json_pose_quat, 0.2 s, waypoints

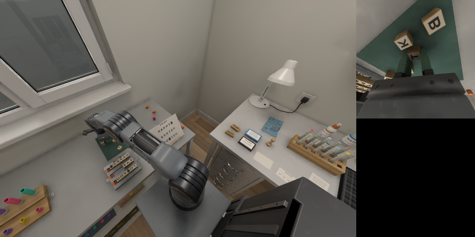R 643 151 29, 0 0 -100, 93 -37 0, 23. Base. Camera -3 113 742, 48 -45 -75, -69 -73 0
{"arm": {"position": [0.643, 0.151, 0.029], "rotation": [0.001, -0.829, -0.559, -0.002], "gripper": 0.023}, "base": [0.000, 0.000, 0.000]}

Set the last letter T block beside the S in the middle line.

{"arm": {"position": [0.643, 0.151, 0.028], "rotation": [0.001, -0.829, -0.560, -0.001], "gripper": 0.019}}
